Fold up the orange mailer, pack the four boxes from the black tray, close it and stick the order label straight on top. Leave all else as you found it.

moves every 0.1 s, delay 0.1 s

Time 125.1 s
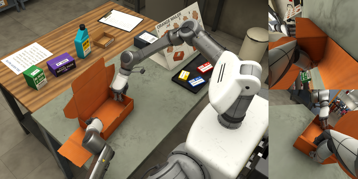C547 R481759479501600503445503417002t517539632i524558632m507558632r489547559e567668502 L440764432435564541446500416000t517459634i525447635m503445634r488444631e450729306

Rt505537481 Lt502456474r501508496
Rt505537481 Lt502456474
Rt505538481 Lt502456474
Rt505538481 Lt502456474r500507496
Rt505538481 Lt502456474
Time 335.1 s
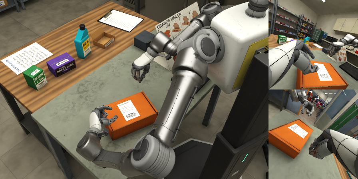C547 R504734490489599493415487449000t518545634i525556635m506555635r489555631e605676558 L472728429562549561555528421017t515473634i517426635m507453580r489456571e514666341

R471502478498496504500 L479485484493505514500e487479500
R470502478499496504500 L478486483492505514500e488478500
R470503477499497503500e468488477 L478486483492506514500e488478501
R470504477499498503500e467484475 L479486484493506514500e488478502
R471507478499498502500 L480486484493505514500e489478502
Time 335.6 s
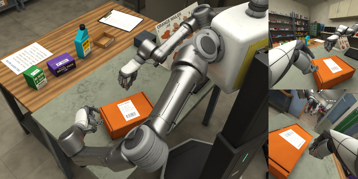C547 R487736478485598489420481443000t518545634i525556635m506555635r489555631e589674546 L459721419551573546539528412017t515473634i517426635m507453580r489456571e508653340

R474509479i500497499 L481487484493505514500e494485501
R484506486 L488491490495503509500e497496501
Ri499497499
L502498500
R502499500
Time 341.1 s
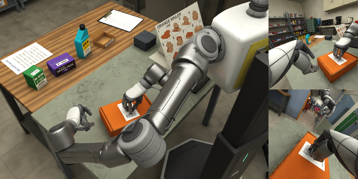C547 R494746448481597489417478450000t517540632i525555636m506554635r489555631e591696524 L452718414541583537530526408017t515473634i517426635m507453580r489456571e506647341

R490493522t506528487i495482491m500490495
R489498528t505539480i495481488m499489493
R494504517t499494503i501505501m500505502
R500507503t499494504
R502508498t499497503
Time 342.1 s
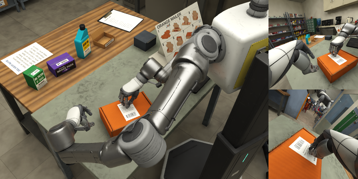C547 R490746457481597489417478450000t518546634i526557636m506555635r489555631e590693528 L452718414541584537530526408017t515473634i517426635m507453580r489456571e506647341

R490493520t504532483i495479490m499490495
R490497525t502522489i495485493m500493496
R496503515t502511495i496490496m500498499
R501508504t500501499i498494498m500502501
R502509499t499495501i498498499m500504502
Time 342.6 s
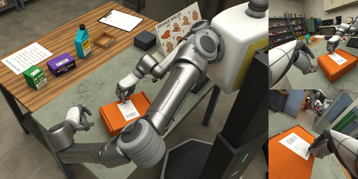C547 R485746464481597489417477450000t519550632i527556636m506550633r489555631e588688532 L452718414541584537530526408017t515473634i517426635m507453580r489456571e506646340

R501507498
R501507499t502509496i497489496m500499500
Rt505524487i494480491m500494497
Rt508534479i492474487m499491495
R502507500i493475486
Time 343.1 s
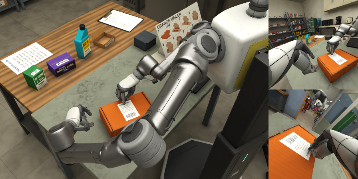C547 R485747464480597488417477450000t519551631i526556636m506549633r489555631e589689531 L452718414541583537530526408017t515473634i517426635m507453580r489456571e506647341

hold
Rt504532480i493474486
R502499501t503528484i494476488m501502501r500503500
R504483502501501499500t499506496i498493496m501515505r500513502
R510469504500502500500t495475504i499515500m500528507r500525502e498480520
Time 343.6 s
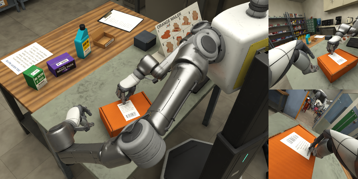C547 R486746464480597488417477450000t519554630i526558636m505545630r489557631e589689531 L451718414541583537530526408017t515473634i517426635m507453580r489456571e506647341

R522467508500502500500t494466504i500522500m501538506r500525500e505477529
R531472512500503500500t494467503m501527502r500515498e511480531
R534476514500504500500t497483500i499513499r500506498e516485529
R534479514500503499500t499494500e519492525
R535481513500503499500e522497522
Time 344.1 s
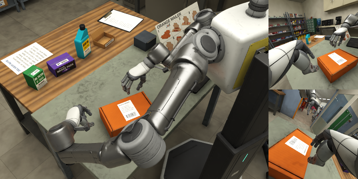C547 R499730471479597490414477455048t513519634i525582636m507583635r488584631e595680546 L452718414541583537530526408017t515473634i517426635m507453580r489456571e506646340

R536482513500504499500e523497521
R537483513500504499500
R538484513500503499500
R539486512500503499500
R539488511501504499500
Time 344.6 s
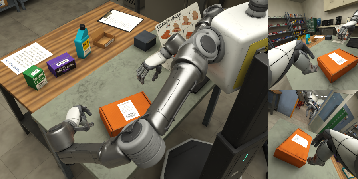C547 R518721478479597491411477461050t513518634i525584635m507584635r488584631e609680558 L452718414541583537530526408017t515473634i517426635m507453580r489456571e506647340

R539489511501504499500
R540490511500504498500e526496514
R540490511500504498500
R533492509
R517496504501501499500
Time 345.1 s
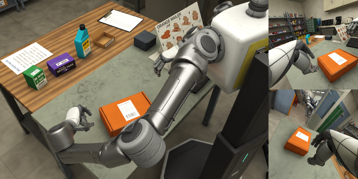C547 R539716485479598493408478468050t513518634i525584635m507584635r489584631e626680566 L452718414541583537530526408017t515473634i517426635m507453580r489456571e506647341

R505499500
hold
hold
hold
hold
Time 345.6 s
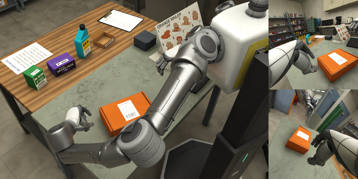C547 R541715485480598494407479468050t513518634i525584635m507584635r489584631e628680567 L451718414541583537530526408017t515473634i517426635m507453580r489456571e506647341

hold
hold
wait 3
R502499500
hold
hold
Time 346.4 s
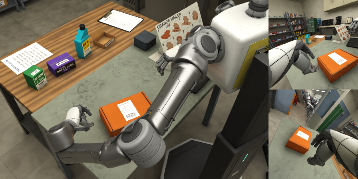C547 R541715485480598494407479468050t513518634i525584635m507584635r489584631e628680567 L451718414541583537530526408017t515473634i517426635m507453580r489456571e506647341

hold
hold
hold
hold
hold
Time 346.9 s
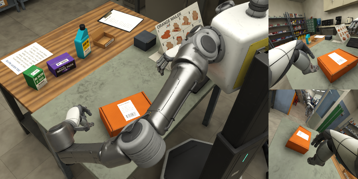C547 R541715485480598494407479468050t513518634i525584635m507584635r489584631e628680567 L452718414541583537530526408017t515473634i517426635m507453580r489456571e506647341

done
